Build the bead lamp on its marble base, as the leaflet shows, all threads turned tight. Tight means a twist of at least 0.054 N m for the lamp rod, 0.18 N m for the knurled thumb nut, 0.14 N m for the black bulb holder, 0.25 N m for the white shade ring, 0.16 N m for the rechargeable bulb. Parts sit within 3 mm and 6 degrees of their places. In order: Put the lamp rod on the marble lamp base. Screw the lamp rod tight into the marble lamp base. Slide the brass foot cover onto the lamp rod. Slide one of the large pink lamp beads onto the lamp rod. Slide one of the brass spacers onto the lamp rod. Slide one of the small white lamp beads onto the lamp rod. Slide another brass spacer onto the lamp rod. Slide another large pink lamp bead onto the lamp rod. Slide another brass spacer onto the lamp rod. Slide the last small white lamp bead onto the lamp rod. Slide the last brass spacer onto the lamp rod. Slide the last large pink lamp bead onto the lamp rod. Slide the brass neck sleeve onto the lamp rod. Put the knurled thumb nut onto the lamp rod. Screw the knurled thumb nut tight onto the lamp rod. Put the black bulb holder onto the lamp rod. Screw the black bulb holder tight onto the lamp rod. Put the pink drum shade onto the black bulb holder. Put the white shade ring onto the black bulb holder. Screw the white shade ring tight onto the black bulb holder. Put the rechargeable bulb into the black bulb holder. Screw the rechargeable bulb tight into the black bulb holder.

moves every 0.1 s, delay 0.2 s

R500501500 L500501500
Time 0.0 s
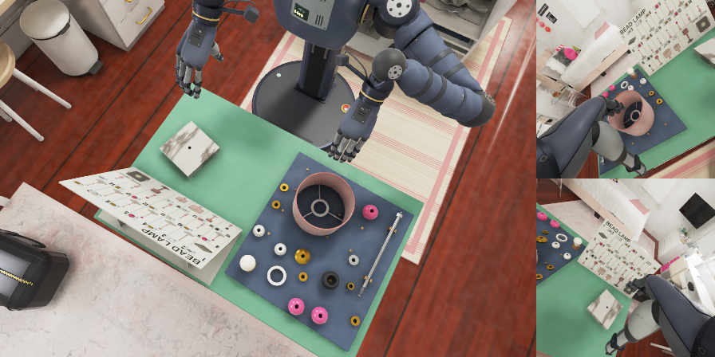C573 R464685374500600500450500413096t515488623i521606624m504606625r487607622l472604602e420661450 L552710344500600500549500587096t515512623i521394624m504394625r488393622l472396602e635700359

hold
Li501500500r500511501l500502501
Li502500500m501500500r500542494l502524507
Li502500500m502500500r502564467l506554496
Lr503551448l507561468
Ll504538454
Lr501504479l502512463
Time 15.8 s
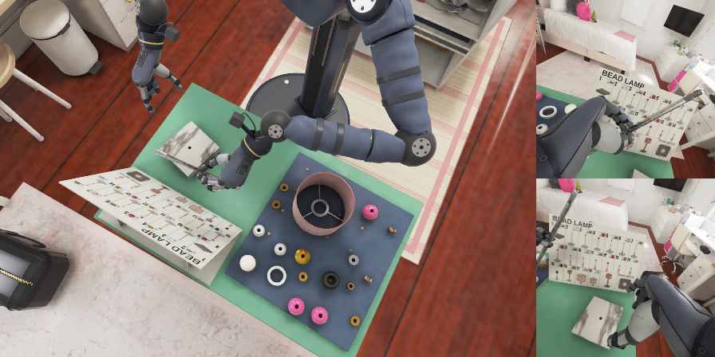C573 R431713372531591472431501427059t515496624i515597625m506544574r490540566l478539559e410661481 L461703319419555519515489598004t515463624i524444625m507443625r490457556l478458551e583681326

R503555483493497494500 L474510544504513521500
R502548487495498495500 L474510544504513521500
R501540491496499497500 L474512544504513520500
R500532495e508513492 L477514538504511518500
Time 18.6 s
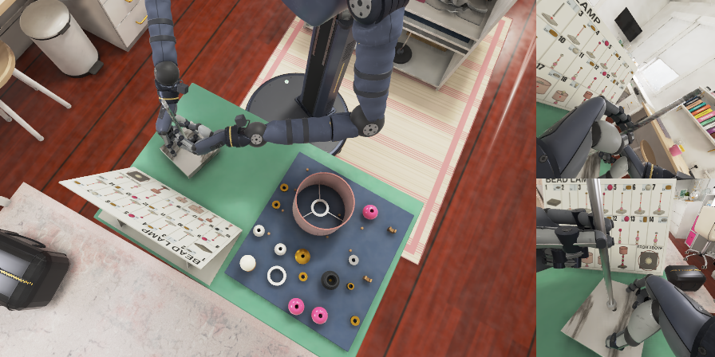C573 R433760361544581463436499423061t518495624i516597626m506544574r490540566l478539559e423687470 L438724357416503555554493584004t515463624i524444625m507443625r490457556l478458551e570717359

Ri497501499
Rt497505501i499498500
Rt498511502i500492501m500500497r500501498l501500498
Rt498515502i500487502r500500497 L498502498
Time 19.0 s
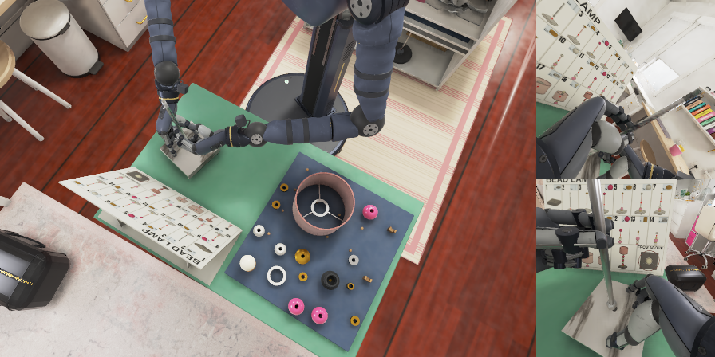C573 R433760361545581463436499423061t517495624i515597626m506544574r490540566l478539559e423687469 L439724357416503555554493584004t515463624i524444625m507443625r490457556l478458551e570717359

Rt498514501i499489501m500500497l501501497 L498503497
Rt497515501i499488501m500500497r500500497
Ri499488501m500500497r500500497l500500498
Rt496508501i499491501m500500497r500500497l500500498 L499501499
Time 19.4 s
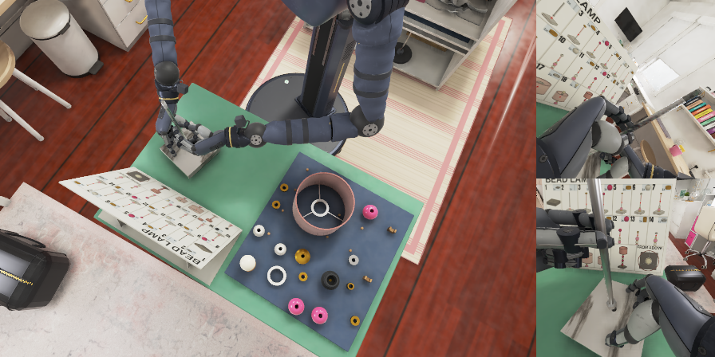C573 R433760361544581462436499423056t520499625i516596626m506544571r490540563l479540556e423688470 L438725357416503555554493584004t515463624i524444625m507443625r490457556l478458551e570717359

Rt496505501i499494501m500500497r500500497l500500498
Rt495502500i498497500m500500497l500501498
Rt495501500i498498500r500501499 L499503500500500501500
Rt495500500i498499500m500500501r500502500l500500501 L499504500501500502500
Rm500500503r500501502 L499505500
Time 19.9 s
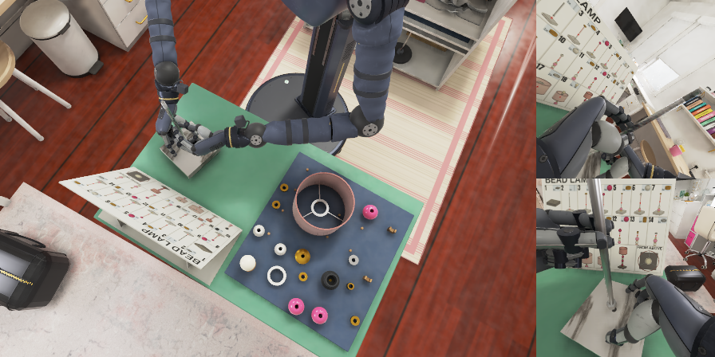C573 R433760361544581462436499423055t520500625i517595626m506544567r490540559l479540554e423687470 L438725357416503555554493584004t515463624i524444625m507443625r490457556l478458551e570717359

Rt495499500i498500500r500500503l500499502 L500506499i497513495m499507497
Rm500500503l501499502 L500507498
Rr500500502 L499507498
Rt496501500i499498500 L499506499
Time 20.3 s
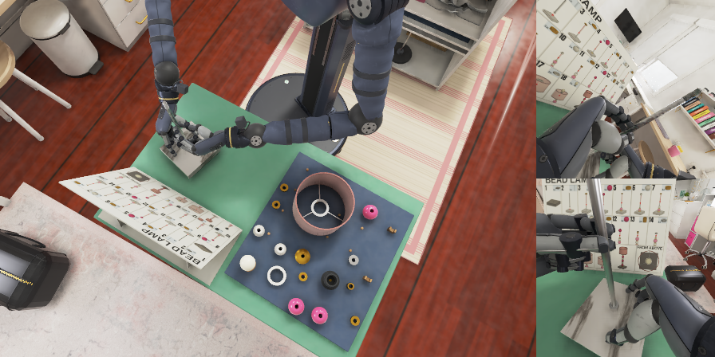C573 R433760361544581462436499423055t520500625i516595626m506544568r490541561l478540555e423687470 L438726357416501555555493583004t515463624i524445625m507443625r490457556l478458551e569718361

Rt496502500i499497500r499500500 L498505499500503500500
Rm500500499r499500499l500501499 L498504499500511500500
Rt495501500i498498500m500500498r500500498 L497504498500517500500e490478457
Ri498498500r500500499 L496504497500520500500e485475457
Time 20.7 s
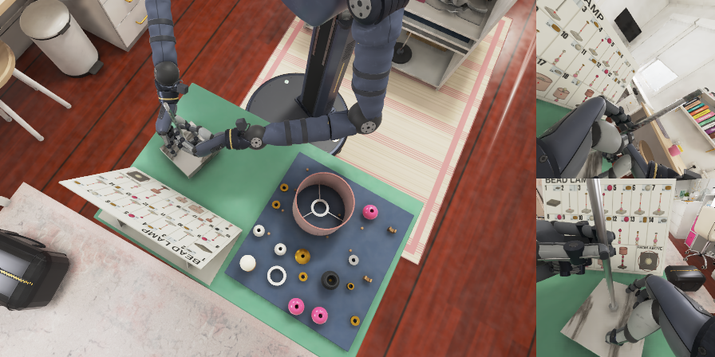C573 R433760361544581462436499423055t520500625i517595626m506544570r490541562l479539556e423687470 L438727357417500556556493583004t515463624i524445625m506443625r490457556l478458551e569718361

Rt495500500i498499500m500499500 L497502497500517499500
Rt496499500i499500500m500500501r500500501l500500501 L498498498500510499500
Rm500500502r500500502 L499495499
Rm500500502l500499502
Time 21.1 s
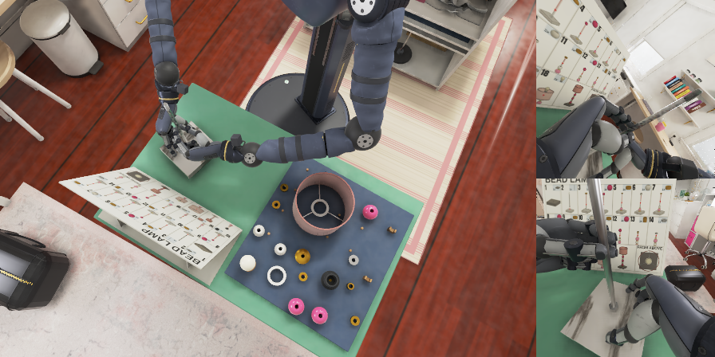C573 R433760361544581462436499423055t520499625i516595626m506544568r490541561l479540555e423687469 L438728357434500575575493566004t516463624i524444625m506443625r490457556l478458551e564709345

Rt495499499i498501500m500500502
Rr500500501
Rm500500501
L499498499t504489497i498508497m500505498
